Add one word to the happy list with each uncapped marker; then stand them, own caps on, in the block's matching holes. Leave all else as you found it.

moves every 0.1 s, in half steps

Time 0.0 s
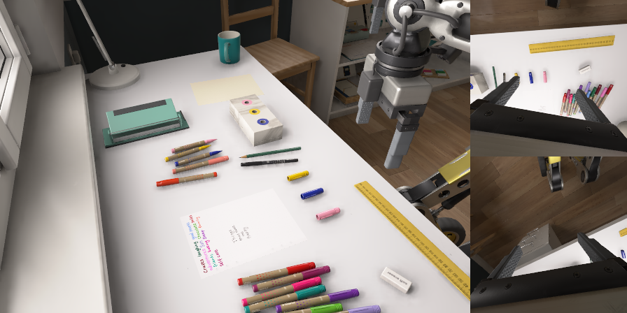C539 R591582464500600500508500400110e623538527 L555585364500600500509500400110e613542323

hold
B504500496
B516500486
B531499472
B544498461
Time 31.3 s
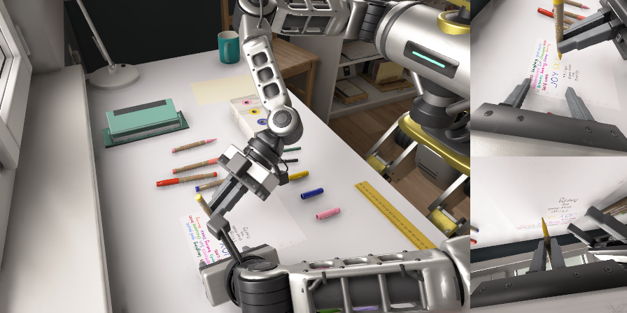C539 R484618355435554447563500422010e508558448 L491629339473569567593500538070e577578306

R499484506
R499480510
R499486508
hold
hold
hold
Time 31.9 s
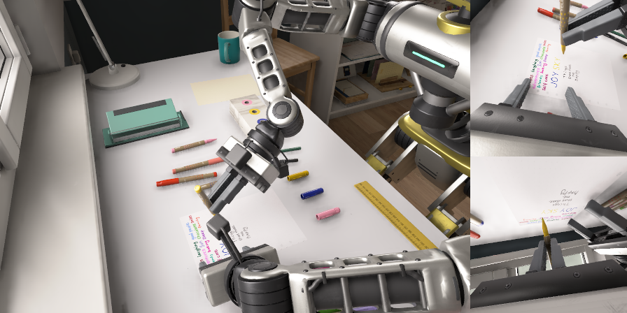C539 R484615357434554447563500422010e508556450 L491629339473569567593500538070e577578306

R500492500500500498500
R500484504503502494500
R501490514510504483500e506466503
R505502525519508470500e508460505
R508512535527512457500
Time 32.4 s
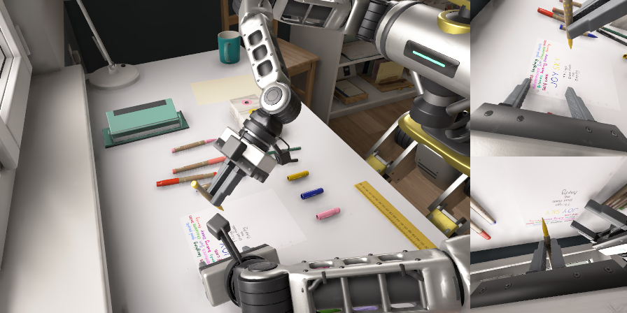C539 R485614361443569456559498419010e509550451 L491629339473569567593500538070e577578306

R512518543530514449500
R515518548532514443500
R517518548532514441500
R519516546532512441500
R521518546532512443500
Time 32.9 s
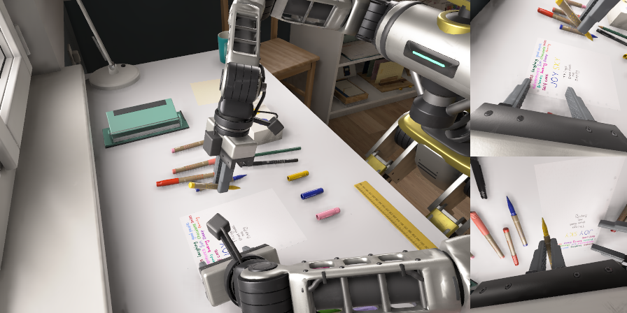C539 R489618374484598487546495411010e509549451 L491629339473569567593500538070e577578306

R521526544532512443500
R520534542532512447500
R515542534524510458500
R510546523517508472500
R505536513510504485500
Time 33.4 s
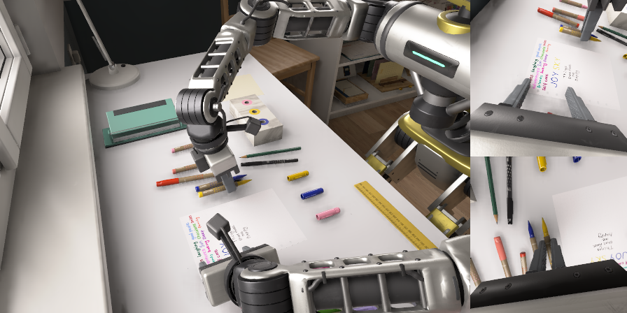C539 R493628383523597509537500407010e509560443 L491629339473569567593500538070e577578306

R502522504502502496513
R500510500500500500500
hold
R498500500
hold
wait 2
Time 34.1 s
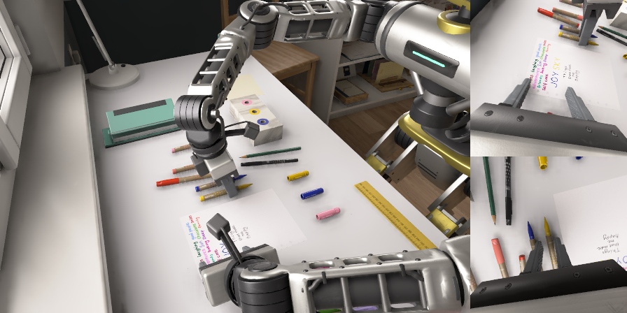C539 R493630383524597509537500407023e509562442 L491629339473569567593500538070e577578306

R500490500
R500480500
R498468504
R493464511
R483474532
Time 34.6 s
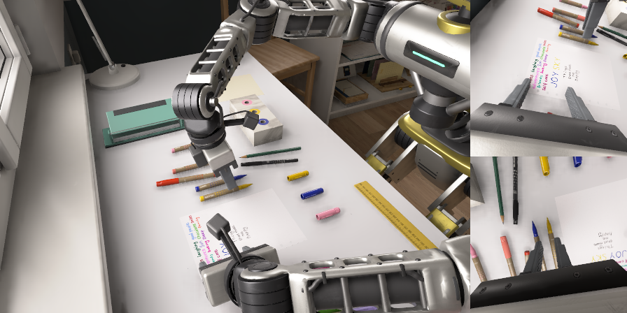C539 R492624384523597509536500407023e509559444 L491629339473569567593500538070e577578306

R472488557
R457494582
R450496595500498500500e493490570
R447498601
R449496601
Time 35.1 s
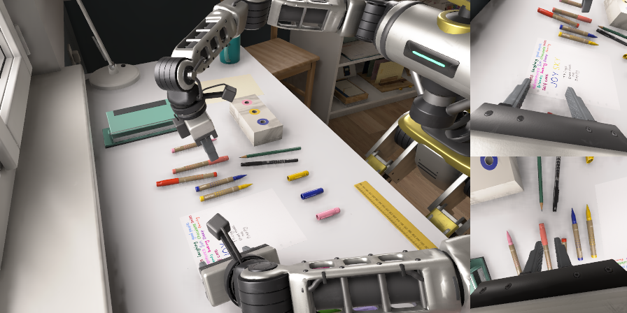C539 R483622403523597509537500407023e507557461 L491629339473569567593500538070e577578306

R454496592
R462496576
R472498551
R485500527
hold
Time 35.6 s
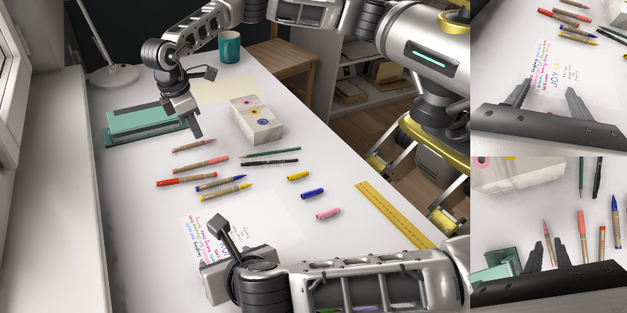C539 R472621424523597509537500407023e507557472 L491629339473569567593500538070e577578306

R498502502
hold
hold
R500512498
R500524500500498500500
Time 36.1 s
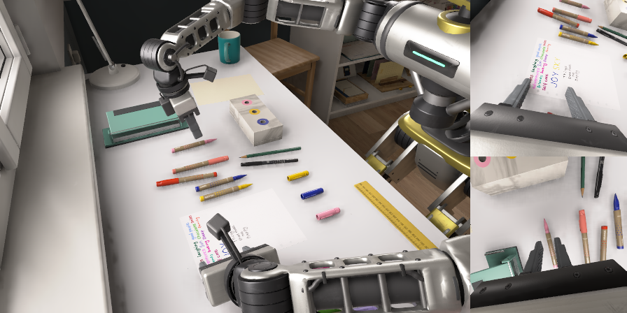C539 R472622424523597509537500407023e507558471 L491629339473569567593500538070e577578306

R500532500
R498536500
R498532500
R500524500
hold
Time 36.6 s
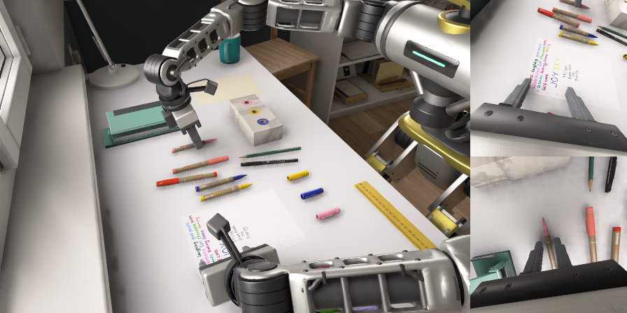C539 R472630424523597509538500408023e507562471 L491629339473569567593500538070e577578306

R500504500500500500476
hold
hold
hold
R498498500
R498490500
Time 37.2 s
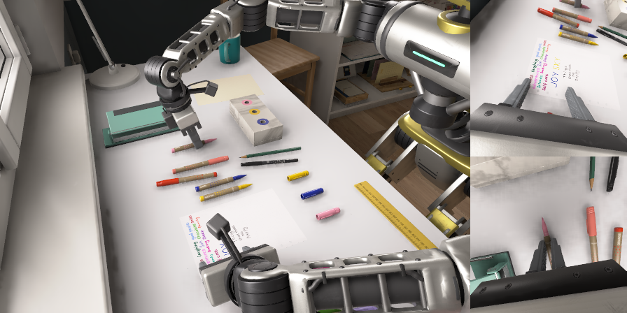C539 R472630424523597509538500408010e507562471 L491629339473569567593500538070e577578306

R500478498500500502500e502482502
R501458490497498506500e504468504
R503444476493498511500e505466511
R505452450486494523500
R506468424480492536500
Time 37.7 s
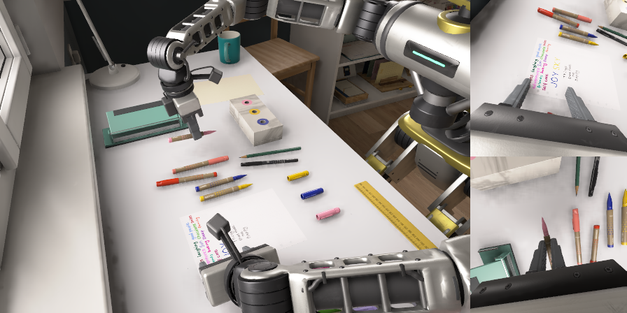C539 R472619418513599504540498409010e508555473 L491629339473569567593500538070e577578306

R508482402473490545500
R509492392468488551500
R510494388468488553500
R510490386468488553500
R512490387468488553500
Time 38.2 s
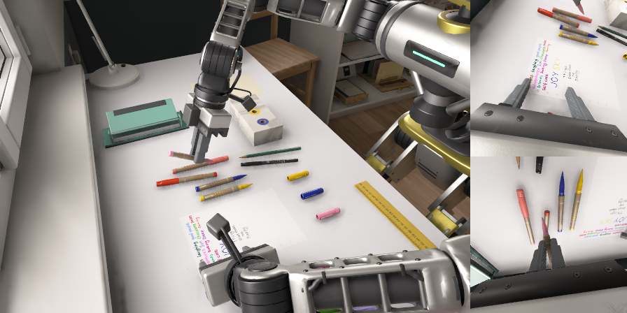C539 R475616393472594480550496414010e508551471 L491629339473569567593500538070e577578306

R514490389468488553500
R515490391468488553500
R515492399471488549500
R510504421476490538500
R506516446483494526500
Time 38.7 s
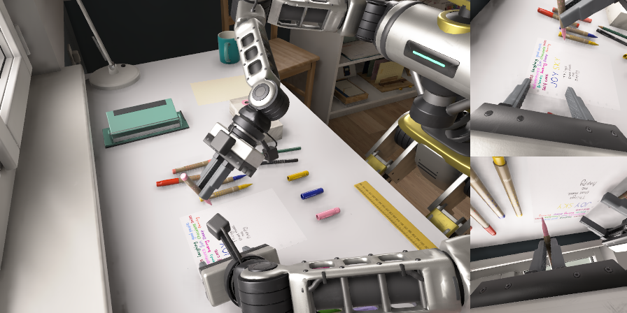C539 R479614362437560450562499421010e507557457 L491629339473569567593500538070e577578306

R503518474
R501512492497498506500
R498506500
R498504500500500500500
hold
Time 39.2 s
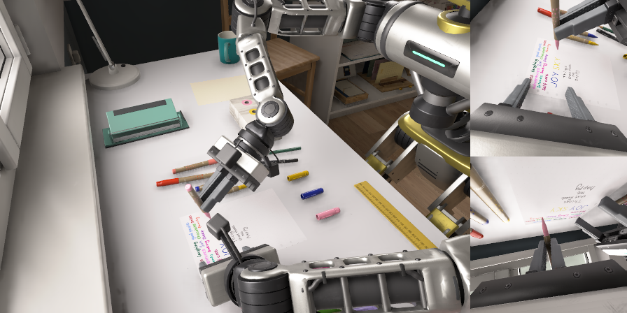C539 R480616359434554447563500422010e506561455 L491629339473569567593500538070e577578306

hold
R500508500
R500516500e500502496
R500516500
hold
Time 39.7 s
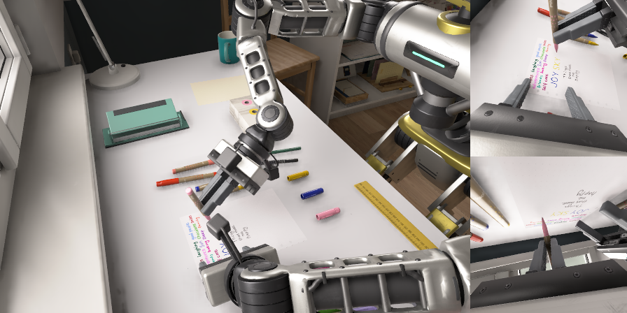C539 R480619359434554447563500422010e507562454 L491629339473569567593500538070e577578306

R498504498
R499504494
R501504492
R503504494
R506504497
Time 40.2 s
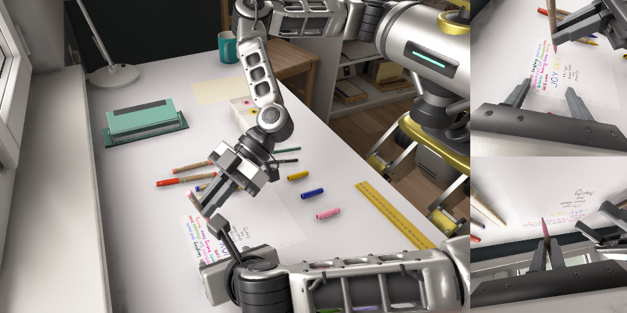C539 R480619358434554447563500422010e507562453 L491629339473569567593500538070e577578306

R510504497
R510504499
R510504503
R510504505
R507504507
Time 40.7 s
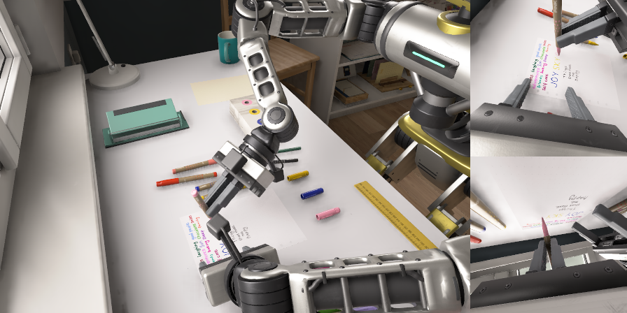C539 R482619358434553447563500422010e507562453 L491629339473569567593500538070e577578306

R503504508
R499504510
R495504510
R493504507
R494500503
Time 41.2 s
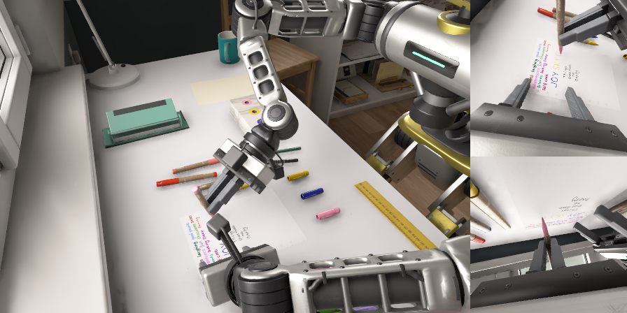C539 R482619360435554447563500422010e506562455 L491629339473569567593500538070e577578306

R494496503
R483494504
R477498506
R481504504
R494508501
